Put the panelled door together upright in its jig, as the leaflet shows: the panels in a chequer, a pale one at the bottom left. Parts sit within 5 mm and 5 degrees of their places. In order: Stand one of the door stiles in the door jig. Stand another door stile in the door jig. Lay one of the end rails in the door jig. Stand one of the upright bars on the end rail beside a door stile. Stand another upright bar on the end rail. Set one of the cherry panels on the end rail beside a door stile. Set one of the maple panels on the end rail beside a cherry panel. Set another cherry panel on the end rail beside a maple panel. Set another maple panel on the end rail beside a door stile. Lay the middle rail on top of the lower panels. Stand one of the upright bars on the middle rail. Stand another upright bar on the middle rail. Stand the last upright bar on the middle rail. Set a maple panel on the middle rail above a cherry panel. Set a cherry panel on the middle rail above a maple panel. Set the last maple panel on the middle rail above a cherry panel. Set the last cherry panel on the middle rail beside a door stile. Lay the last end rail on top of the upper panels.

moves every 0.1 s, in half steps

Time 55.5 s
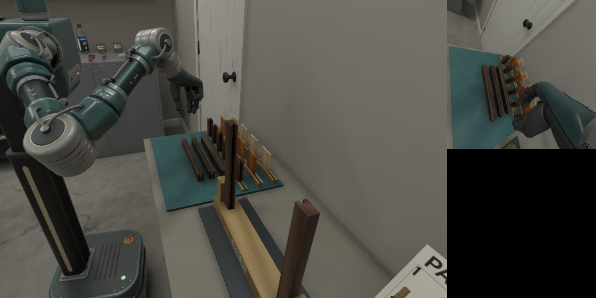C531 R474579440511598485548507587028t515525624i524568626m506568625r490540566l479539559e426565360

R492546544506538498500
R492552542508538497500
R493556543509538496500
R493562543511536495500
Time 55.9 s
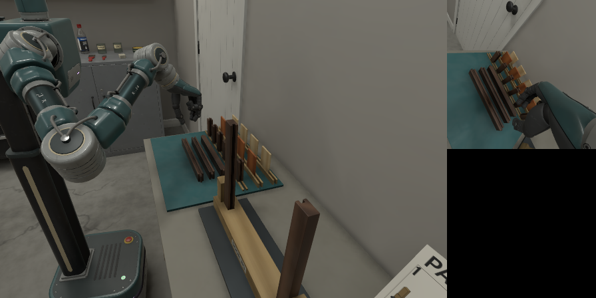C531 R473589449509599488570503572028t515525624i524568626m506568625r490540566l479539559e427572365

R492568544514534493500
R492572542518532490500
R492574542519530489500
R493576539519530489500
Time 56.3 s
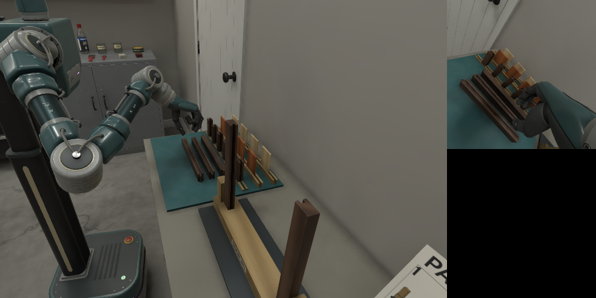C531 R472605459513599499585490552028t515525624i524568626m506568625r490540566l479539559e423584370

R493578539519530489500
R495580535518526490500
R495580528513520491500
R497568517508514494500
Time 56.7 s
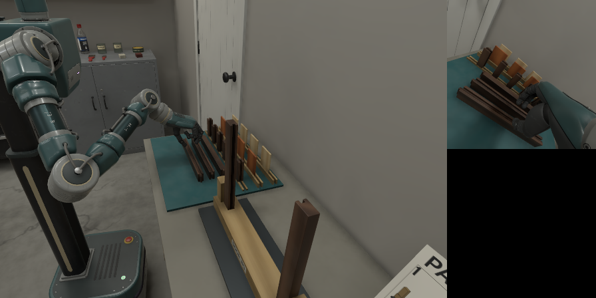C531 R471619465518598507591481536028t515525624i524568626m506568625r490540566l479539559e415596375

R496550508
R498528504502502499500
R498512501
hold
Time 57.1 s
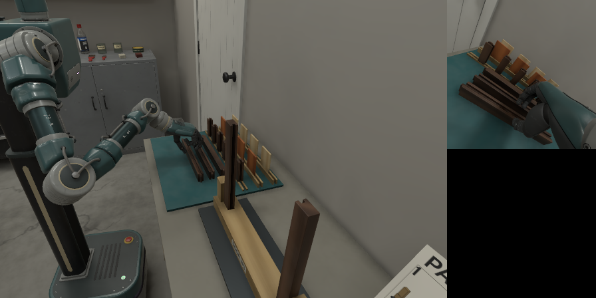C531 R471626466519598509592479533028t515525624i524568626m506568625r490540566l479539559e411600376

hold
hold
R498506501
R498516501
R497528502
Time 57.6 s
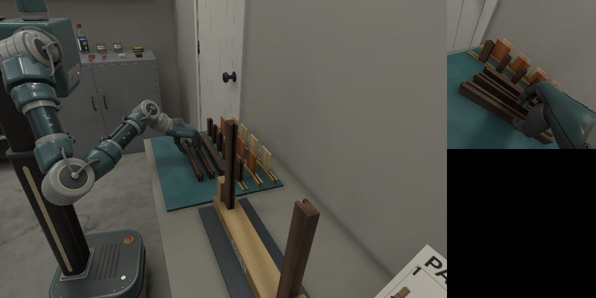C531 R471628466519598509592479533028t515525624i524568626m506568625r490540566l479539559e410600376

R497532502
R497528502
R498522501
R498512501
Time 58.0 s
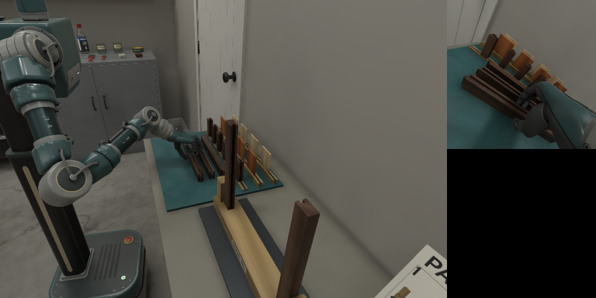C531 R471634466519598509592479533028t515525624i524568626m506568625r490540566l479539559e408601377

hold
hold
Rt500505500i500494500m500495500
hold
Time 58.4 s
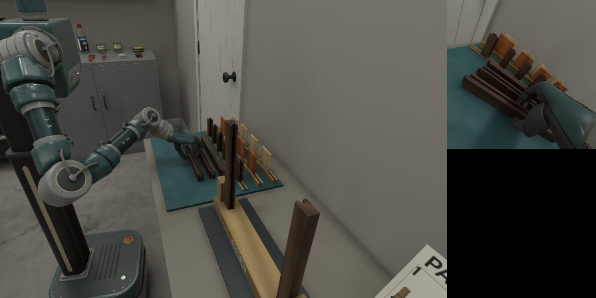C531 R471634466519598509592479533026t515526624i524567626m506567625r490540566l479539559e408601377

Rt500505500i500494500m500495500
Rt500504500i500494500m500495500
Rt500499500i500499500m500495500
Rt501503499i500497499m500498499
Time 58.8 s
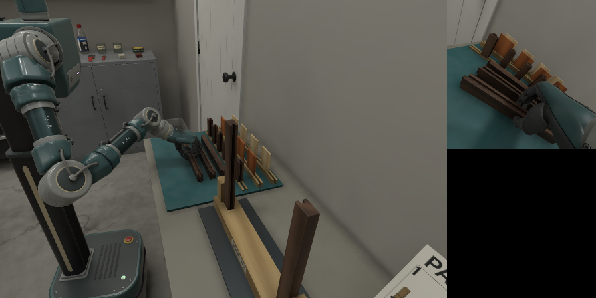C531 R471634466519598509592479533018t515529625i524562626m506562626r490540566l479539559e408601377

Rt501511497i499494498m500497498r500500498l500500498
Rt502519494i499492497m500494496r500500497l501500497
R498492501t502519494i498491497m499493497r500500497
R499478503t502519494i498490497m499492497r500500497l501501497e511490495
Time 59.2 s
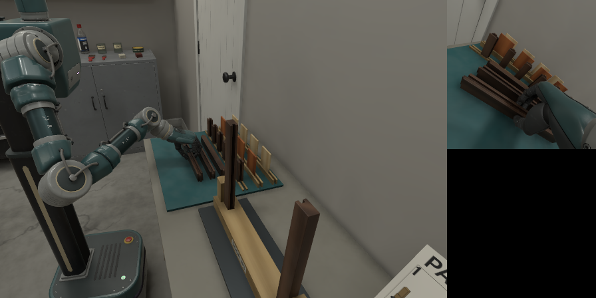C531 R471633466519598509592479533015t515531624i524561625m506562625r490540563l479539557e408601377

R502456499t502518494r500500497e519482492
R502436492r500500497l500500498e524476486
R504420473498500501500r500500497l500500498
R508410448495500503500
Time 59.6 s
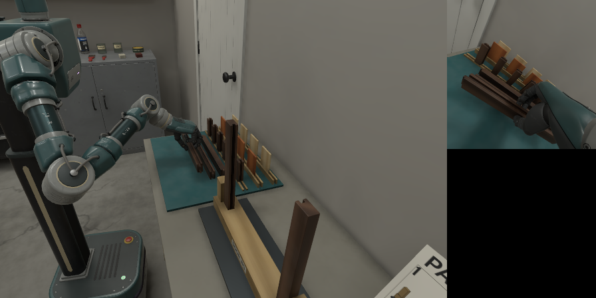C531 R472621462519598508592480533015t515531624i524561626m506561625r490540559l479540554e412597374

R512408429495500506500r500501498l500501498
R514408421495500506500
R514408421496500505500
R516408421496502505500r499501498l500501499
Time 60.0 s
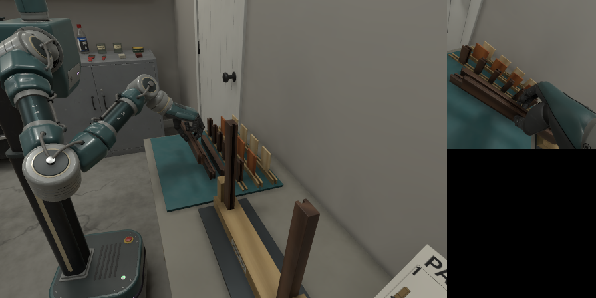C531 R475603446515599504593484534015t515531624i524561626m506561625r490541558l479541552e415583362

R516408421496502505500
R518410420496500505500
R519412417496500505500r500502499
R522416415
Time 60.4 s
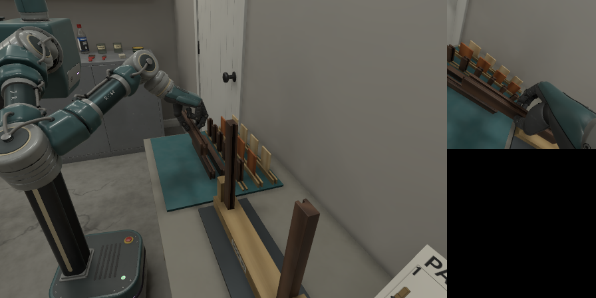C531 R479586429512599502593489534015t515531624i524561626m506561625r490542556l478542551e412566352

R526420414
R531422411e456410460
R534424411501500497500
R537426409502500496500
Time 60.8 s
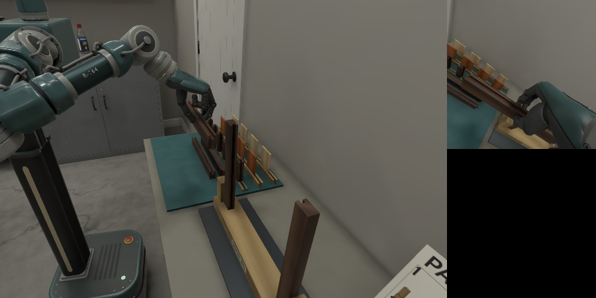C531 R485572413512599501593489534015t515531624i524561626m506561625r490543556l478542551e404549344

R540432410504500495500
R543436407504500495500
R548442407503500493500
R552448406503500493500
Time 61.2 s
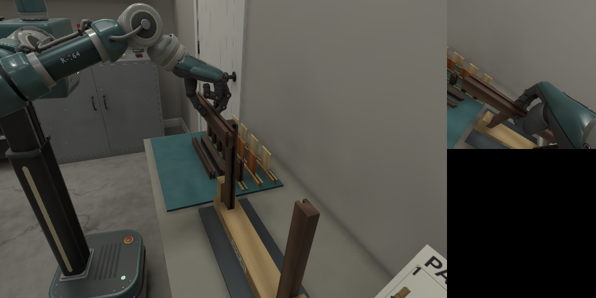C531 R496559392515599504593484534015t515531624i524561626m506561625r490543556l478542551e399540341

R558456405
R561466405
R567476406498500501500
R568484408497500502500
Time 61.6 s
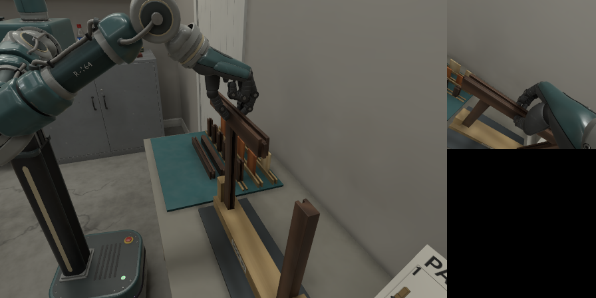C531 R510552372516599505593483534015t515531624i524561626m506561625r490543556l478542551e408549345

R566492416496500505500
R557502427t501518494
R540512449495500503500
R518522473
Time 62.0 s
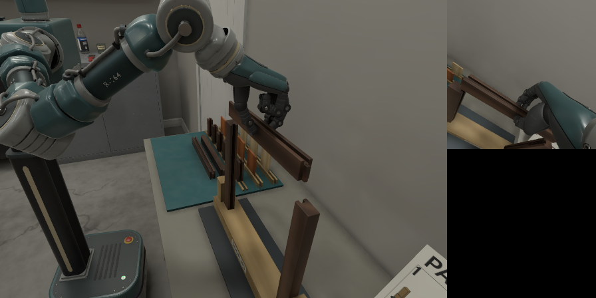C531 R521553359513599503593486534015t514531624i524561626m506561625r490543556l478542551e422551353

R503522493
R498512501
R497502502499502498500
R498498504
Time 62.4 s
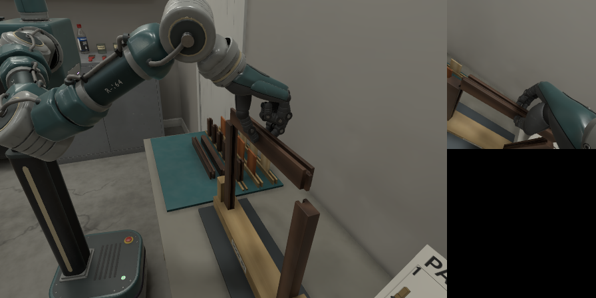C531 R521556358514599502593486534015t514531624i524561626m506561625r490543556l478542551e422552353

hold
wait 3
R495498503
hold
hold
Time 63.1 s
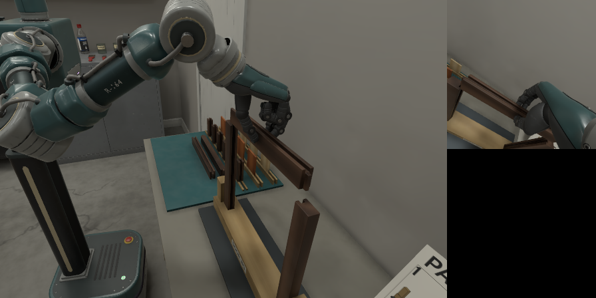C531 R521556359514599502593486534015t514531624i524561626m506561625r490543556l478542551e422552353

hold
R497504502502500499500
R496512501503502498500
R496518501
R495520503502502499500
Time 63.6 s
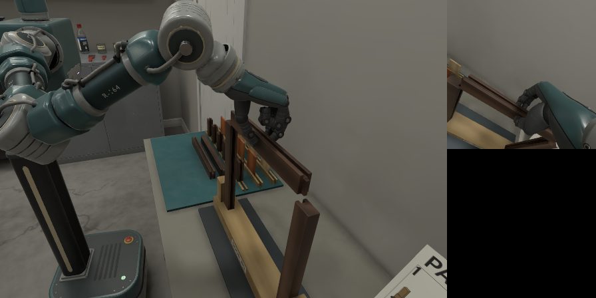C531 R521558358515599504593485533015t514531624i524561626m506561625r490543556l478542551e420553352

R496520505503500501500
R496520505503500501500
R497516502503500501500
R498514501
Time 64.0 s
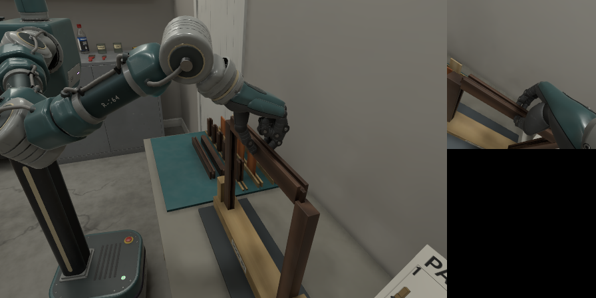C531 R521563359514599505593485532015t514531624i524561626m506561625r490543556l478542551e418554351

R497506499
hold
hold
R497510502
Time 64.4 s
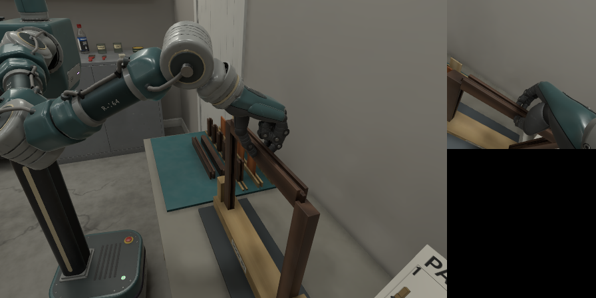C531 R521564359514599506593485532015t514531624i524561626m506561625r490543556l478542551e418554351

R497528502
R497556502
R496576501
R496592501e478522493
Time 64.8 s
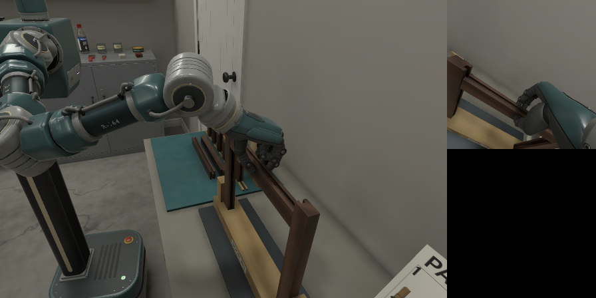C531 R521574359514599506594485532015t514531624i524561626m506561625r490543556l478542551e415557350

R497596499e481522496
R498596501
R497596502
R497596502
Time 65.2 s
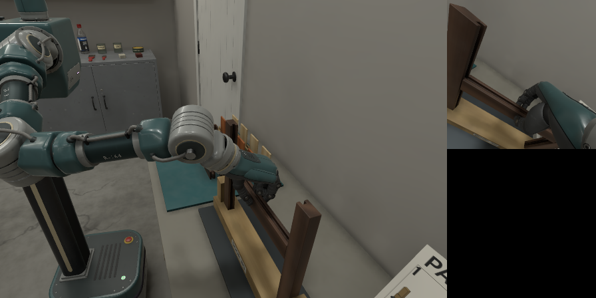C531 R521596358514599506593485532015t514531624i524561626m506561625r490543556l478542551e411562350

R497596502
R497598502
R497596502
R497586499
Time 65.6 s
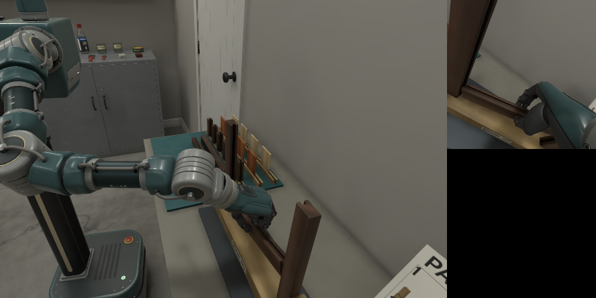C531 R521616359514599506593485532015t514531624i524561626m506561625r490543556l478542551e410570353

R497572499
R497550499
R497536499
R497516499
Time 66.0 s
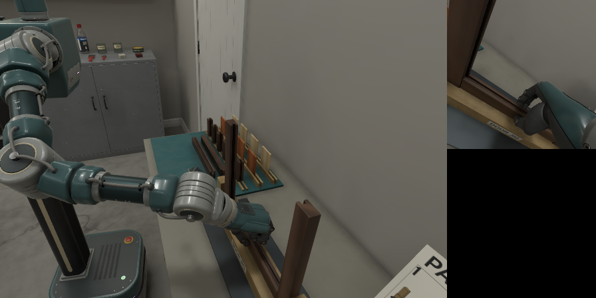C531 R521626358514599507594484532015t515532624i524561626m506562625r490543556l478542551e411575356

hold
hold
hold
R497502502t501509498i499494498m500496498
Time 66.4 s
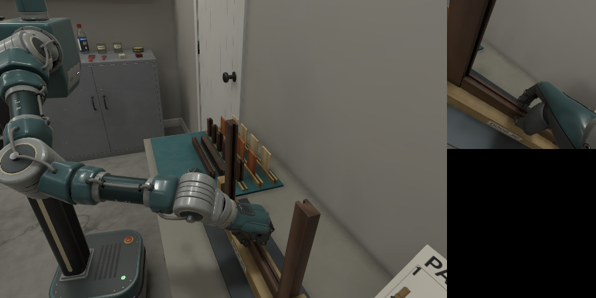C531 R521626358514599506594484532015t515532624i524561626m506562625r490543556l478542551e411576356

Rt499500500i500499500m500499500
Rt500499500i500501500m500501500
Rt500499500i500502500m500502500
Rt500498500i500502500m500502500
